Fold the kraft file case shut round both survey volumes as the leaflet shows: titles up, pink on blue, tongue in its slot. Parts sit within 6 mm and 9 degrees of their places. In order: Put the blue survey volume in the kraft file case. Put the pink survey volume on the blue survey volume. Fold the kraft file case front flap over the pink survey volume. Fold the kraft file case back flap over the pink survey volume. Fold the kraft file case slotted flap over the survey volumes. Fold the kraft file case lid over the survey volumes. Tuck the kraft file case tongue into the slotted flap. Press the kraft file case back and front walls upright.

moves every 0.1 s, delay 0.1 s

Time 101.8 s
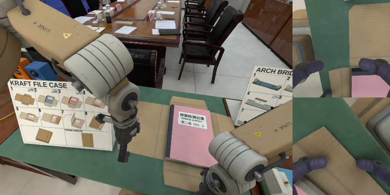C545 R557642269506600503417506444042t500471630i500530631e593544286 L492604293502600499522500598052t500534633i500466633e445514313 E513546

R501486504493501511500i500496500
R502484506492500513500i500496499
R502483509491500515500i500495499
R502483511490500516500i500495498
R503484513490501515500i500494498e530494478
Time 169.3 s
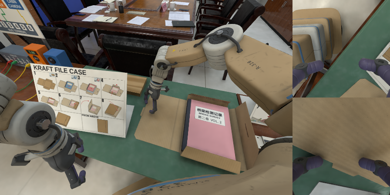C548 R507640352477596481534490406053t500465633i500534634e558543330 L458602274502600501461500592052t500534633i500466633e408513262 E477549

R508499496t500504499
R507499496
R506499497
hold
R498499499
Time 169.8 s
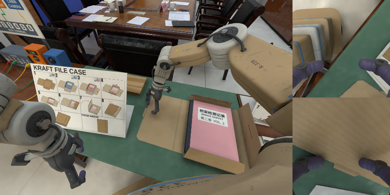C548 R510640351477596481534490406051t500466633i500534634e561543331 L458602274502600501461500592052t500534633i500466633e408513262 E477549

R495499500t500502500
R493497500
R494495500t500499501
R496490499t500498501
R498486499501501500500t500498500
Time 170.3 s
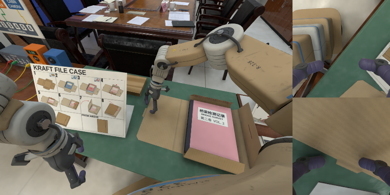C548 R507640352478596481533489406050t500468633i500534634e558543330 L458602274502600500461500592052t500534633i500466633e408513262 E477549

R496486497502508498500t500498500
R492491494503516496500
R489496492504522495500
R487499491504525495500
R487501490504527494500
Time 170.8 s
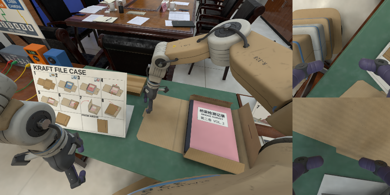C548 R504636350479597491510493401052t500465633i500534634e560540331 L458602274502600500461500592052t500534633i500466633e408513262 E477549

R487503490504526494500
R488505492504522495500
R491507494504517496500
R495507496502510498500
R499506498501504499500
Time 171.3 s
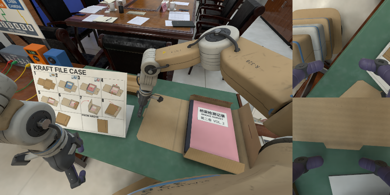C548 R498639347487599504471500404052t500465633i500534634e554543330 L458602274502600501461500592052t500534633i500466633e408513262 E477549

R501503499
R501501499
hold
hold
hold
R501501497
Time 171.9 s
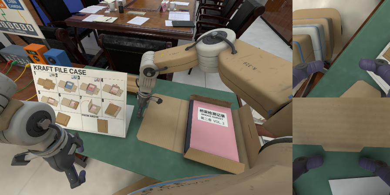C548 R498641347487599504470500405052t500465633i500534634e552545329 L458602274502600501461500592052t500534633i500466633e408513262 E477549

R503503495
R505503495
R506501496
R507501497i500501500
R508501496
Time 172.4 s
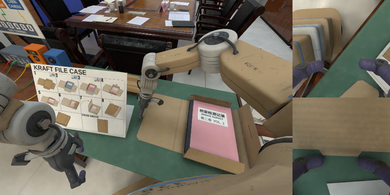C548 R499642346487599505470500405051t500466633i500533633e554545330 L458602274502600501461500592052t500534633i500466633e408513262 E477549

R507501497
Ri500502501
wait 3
Rt500501500i500495498
R502500498
hold
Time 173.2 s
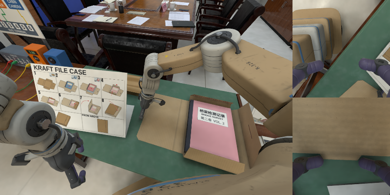C548 R501642345487599505470500405051t500465632i500533633e556545330 L458602274502600501461500592052t500534633i500466633e408513262 E477549

R502500498t500502500i500499500
Rt500504499i500496499
Rt500506498i500494498
R502501498
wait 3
Ri500493498
hold
hold
R501497498500500501500
R502496498500500502500
R502493498501500504500
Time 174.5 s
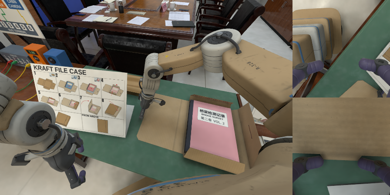C548 R501641345486599505470500405050t500466632i500532632e556545330 L458602274502600500461500592052t500534633i500466633e408513262 E477549

R503490497502500505500
R504485497502500507500
R505481497503500510500
R507475498504500514500
R510470497505500517500
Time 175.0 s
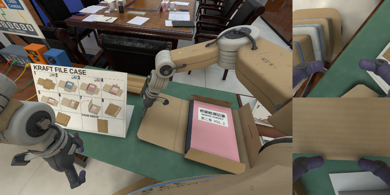C548 R502635345473596509470501405050t500466632i500532632e567543331 L458602274502600501461500592052t500534633i500466633e408513262 E477549

R513465496506500520500
R516463494507500522500
R518465493507500523500
R520467493506500522500
R522471492506500521500
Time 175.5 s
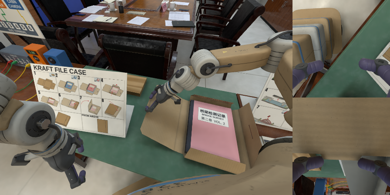C548 R507617343441578519470500405050t500466632i500532632e598543325 L458602274502600501461500592052t500534633i500466633e408513262 E477549

R522474492506500520500
R516483494504500514500
hold
hold
hold
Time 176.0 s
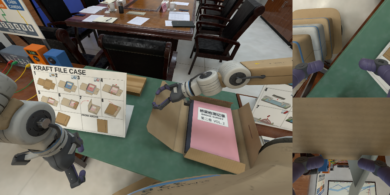C548 R513609342425562523470500405049t500466632i500532632e617546312 L457602274502600501461500592052t500534633i500466633e407513263 E477549

hold
R492511501497500491500
R482525504494500481500e453493536
R476532506493500476500t500504498i500495498e434488543
R479533506493500475500t500506498i500493498e429489536
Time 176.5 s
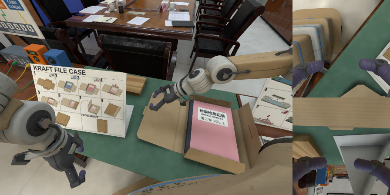C548 R509616343435574519470499405038t500471630i500526630e609545319 L457602274502600501461500592052t500534633i500466633e407513263 E477549

R486526503495500479500t500507500i500496501
R494512500t500504501i500497502
R499503498499500496500t500502501i500497502
Rt500502500i500496500
Rt500503500i500495500
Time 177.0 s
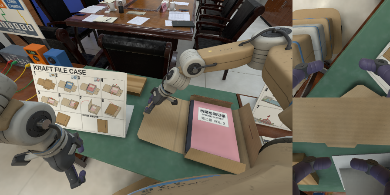C548 R505626344454588514470500404026t500478630i500520631e588542329 L458602274502600501461500592052t500534633i500466633e408513262 E477549

Rt500504500i500495500
Rt500504500i500495500
Rt500504500i500495500
Rt500503500i500495500
Rt500503500i500495500
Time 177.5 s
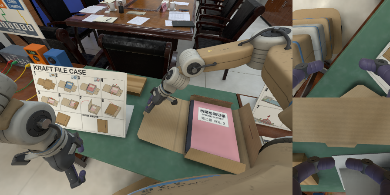C548 R505626344454588514470500404013t500483630i500513631e588542329 L458602274502600500461500592052t500534633i500466633e408513262 E477549

Rt500504500i500495500
Rt500504500i500495500
Rt500504500i500495500
Rt500504500i500496500
R499499498500497498500t500489500i500516500
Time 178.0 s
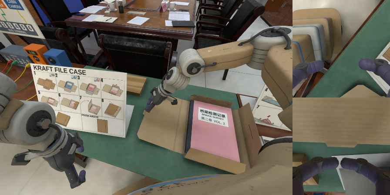C548 R505626344454588514470500404001t500489630i500506631e588542329 L458602274502600500461500592052t500534633i500466633e408513262 E477549

R498500498499491496500t500482501i500522500
R496502499499485493500
R494503499498480491500
R493503498498478489500
R493503497498477488500
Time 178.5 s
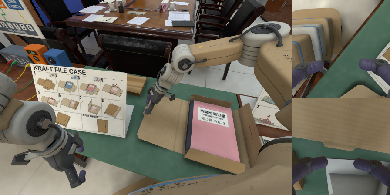C548 R504627344462592502493499400038t500472631i500527631e581541330 L457602274502600500461500592052t500534633i500466633e408513262 E477549

R494503497498477488500t500500499
R494503498498477489500
R494504498498478489500
R493505497498477488500
R494506498499481490500
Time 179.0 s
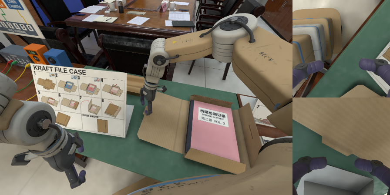C548 R501630342483598487533493406039t500471630i500527631e561537331 L458602274502600500461500592052t500534633i500466633e408513262 E477549

R496509498500488494500
R499512498500494497500
R501512498
R501512498
R501512499
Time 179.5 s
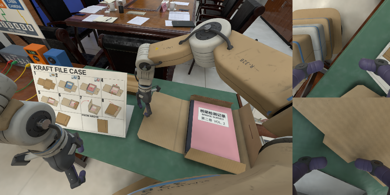C548 R500636342494598484547488412039t500471630i500527631e547539328 L458602274502600501461500592052t500534633i500466633e408513262 E477549

R501511499
R501509499
R501505499
hold
hold
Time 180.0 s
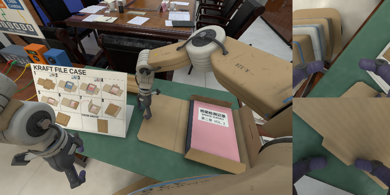C548 R501641342494598484547489412039t500471630i500527631e546543327 L458602274502600501461500592052t500534633i500466633e408513262 E477549

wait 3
R501499498
hold
R501499499
R501499499
hold
hold
R502498498
R504498497501500499500
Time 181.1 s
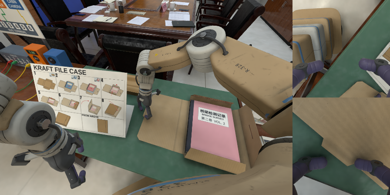C548 R501641342493598484547489412039t500471630i500527631e546543327 L458602274502600501461500592052t500534633i500466633e408513262 E477549

R506498497
R506499497501500498500
R505499497501500498500
R505499497502499498500
R504498497
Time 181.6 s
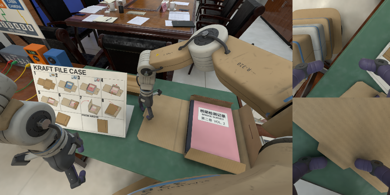C548 R503641341496599485546489412039t500471630i500527631e547543328 L458602274502600501461500592052t500534633i500466633e408513262 E477549

R502498498502500501500
R501497498504500505500
R502497498507500509500
R503496498508500510500e529494506
R503496498507500509500e523496505
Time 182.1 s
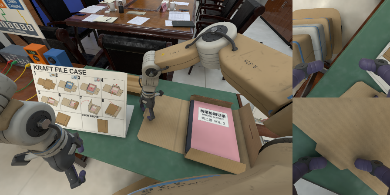C548 R504641341491599492547497412039t500471630i500527631e554541330 L458602274502600501461500592052t500534633i500466633e408513262 E477549

Ri500501500
R500499499501500502500t500501499
R500499499i500502501
hold
hold
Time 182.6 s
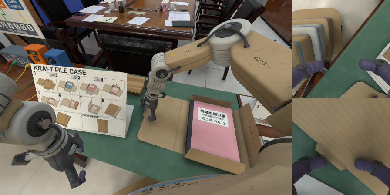C548 R504640341483598498547506412039t500471631i500527630e560540331 L458603274502600500461500592052t500534633i500466633e408513262 E477549

R502498498501500503500t500502499
R504498497502500505500i500502502
R505498497502500504500t500502498
R506499497501500502500i500503502
R506499498500500500500
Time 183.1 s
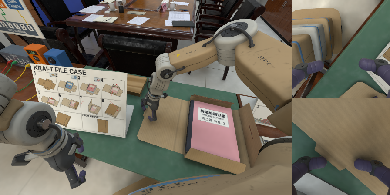C548 R505640341478598499547510412039t500470631i500527630e565540331 L458603274502600501461500592052t500534633i500466633e408513262 E477549

R505500498500500498500t500503498i500503502
hold
R502499498i500502501
Rt500503499
hold
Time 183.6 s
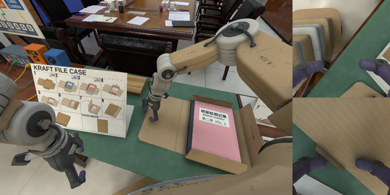C548 R506640340479598499547509412041t500471630i500528631e565540331 L458603274502600501461500592052t500534633i500466633e408513262 E477549

Rt500503499
Rt500503499i500501500
hold
Ri500500499
hold
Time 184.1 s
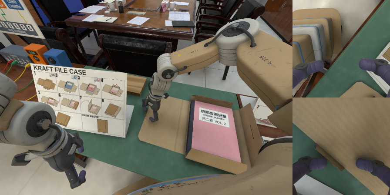C548 R506640340479598499547509412041t500472630i500529632e565540331 L458603274502600501461500592052t500534633i500466633e408513262 E477549

Ri500499499
Ri500499500
R502499498i500499500
R503499498499500499500
R504499498499500498500
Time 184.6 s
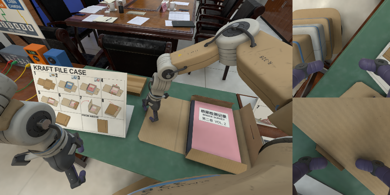C548 R506640340479598499547509412040t500472630i500528631e566540331 L458603274502600501461500592052t500534633i500466633e408513262 E477549

R504499498499500496500t500502500
R504500498498500494500
R503501498497500490500
R502501498496500487500
R501501498496500485500
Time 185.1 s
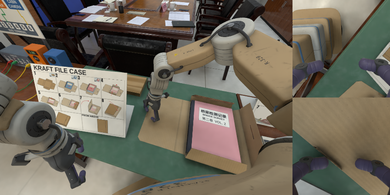C548 R508641340488599496548502412038t500474629i500528631e561540331 L458603274502600501461500592052t500534633i500466633e408513262 E477549

R500501498496501488500t500499501
R500500498498501493500
R501499499t500498501
hold
Rt500498501
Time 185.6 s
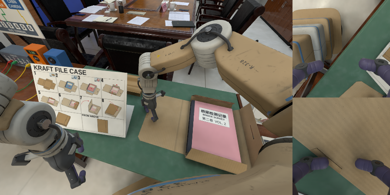C548 R509641340504599491546490412038t500474630i500528631e548540328 L458603274502600501461500592052t500534633i500466633e408513262 E477549

Rt500498501
hold
Rt500498501
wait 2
Rt500498501
R500499499501500503500
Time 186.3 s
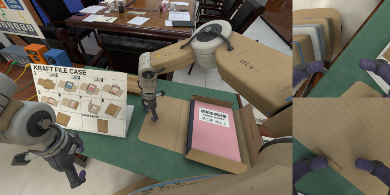C548 R509641340504600491546490412039t500472630i500528631e548540328 L458603274502600501461500592052t500534633i500466633e408513262 E477549

R500498499502499508500
R500497499504499512500t500498500
R499496499505500515500
R498496499505501515500
R497497500503500512500t500501500
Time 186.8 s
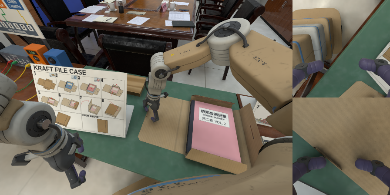C548 R508641340487599497547504412042t500470630i500528631e560540331 L458603274502600501461500592052t500534633i500466633e408513262 E477549

R495497501502500507500
R494498501
R493499500499500499500t500501500
R492499501499500496500
R492496501499500496500
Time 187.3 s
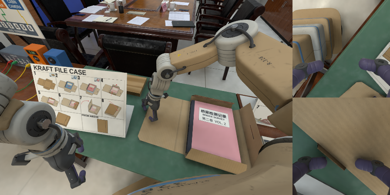C548 R505640341479598498547508412040t500471630i500528631e565541331 L458603274502600500461500592052t500534633i500466633e408513262 E477549

R495489500
R498487500
R499491499
hold
hold
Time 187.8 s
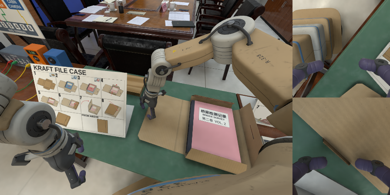C548 R503637341482598498547507412040t500471630i500528631e561539331 L458603274502600501461500592052t500534633i500466633e408513262 E477549

hold
R503498508498500496500
R506498517495500491500
R508498524493500489500
R509499526493500489500
R509502521495500493500
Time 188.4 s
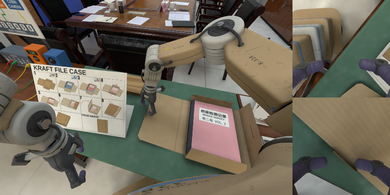C548 R506637348492599492547496412040t500471630i500528631e553539330 L458603274502600501461500592052t500534633i500466633e408513262 E477549

R508505514
R508506508500501500500
R507505505
R507502502
R507500498
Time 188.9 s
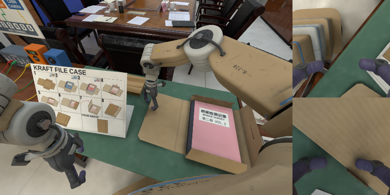C548 R510640355497599487546489412040t500471630i500528631e545543327 L458603274502600501461500592052t500534633i500466633e408513262 E477549

R506497497
R505496497
R503492498502500501500
R502487497503500502500
R504478497505500501500
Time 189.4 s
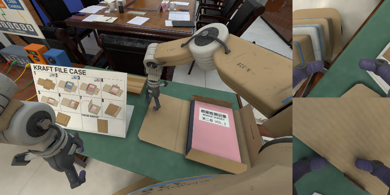C548 R512639355497599488546491412040t500471630i500528631e549541328 L458603274502600500461500592052t500534633i500466633e408513262 E477549

R506470496505500500500e518481504
R512460494504499498500e521476503
R518453492502499497500e518470499
R527448490500500495500e518463496
R535449488498500494500e520464494
